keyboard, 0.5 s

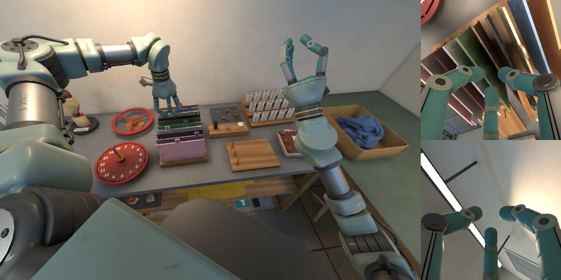R 207 145 436, -22 -66 72, -82 52 23, 26, tips 0 -21 147, 18 10 146, -18 10 146. L -169 427 532, 0 100 0, -15 0 99, 22, tips 0 19 146, 16 -10 147, -17 -9 147. Base. Head 28 48. Camera 623, 0 75 66, 100 0 0

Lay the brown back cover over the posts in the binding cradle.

R> d17 f99 w6 i3 e14 l7
